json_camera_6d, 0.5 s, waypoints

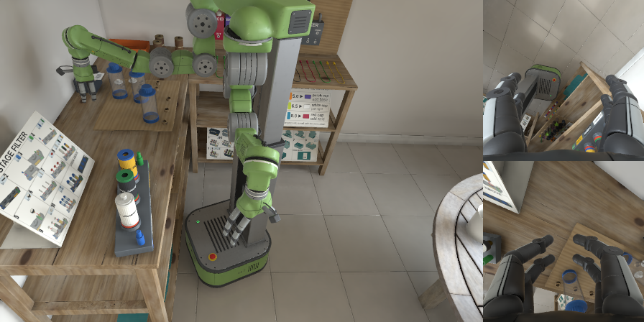R -649 -275 1296, -19 69 69, -50 -68 54, 29, tips 18 -23 147, 18 23 147, -18 23 147, -18 -23 147. L 27 187 894, -8 73 68, -81 35 -47, 126, tips 18 74 147, 18 -74 147, -18 -74 147, -18 74 147. Base. Camera 965, 8 -73 -68
{"right": {"position": [-0.649, -0.275, 1.296], "rotation": [-0.843, 0.244, -0.479, -0.502, -0.677, 0.538], "gripper": 0.029, "thumb": [0.018, -0.023, 0.147], "index": [0.018, 0.023, 0.147], "middle": [-0.018, 0.023, 0.147], "ring": [-0.018, -0.023, 0.147]}, "left": {"position": [0.027, 0.187, 0.894], "rotation": [0.582, 0.589, -0.560, -0.809, 0.354, -0.469], "gripper": 0.126, "thumb": [0.018, 0.074, 0.147], "index": [0.018, -0.074, 0.147], "middle": [-0.018, -0.074, 0.147], "ring": [-0.018, 0.074, 0.147]}, "base": [0.000, 0.000, 0.000]}

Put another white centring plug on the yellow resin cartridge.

{"right": {"position": [-0.653, -0.423, 1.417], "rotation": [-0.899, 0.188, -0.395, -0.395, -0.735, 0.550], "gripper": 0.029, "thumb": [0.018, -0.023, 0.147], "index": [0.018, 0.023, 0.147], "middle": [-0.018, 0.023, 0.147], "ring": [-0.018, -0.023, 0.147]}, "left": {"position": [0.027, 0.187, 0.894], "rotation": [0.582, 0.590, -0.559, -0.809, 0.354, -0.468], "gripper": 0.126, "thumb": [0.018, 0.074, 0.147], "index": [0.018, -0.074, 0.147], "middle": [-0.018, -0.074, 0.147], "ring": [-0.018, 0.074, 0.147]}, "base": [0.000, 0.000, 0.000]}
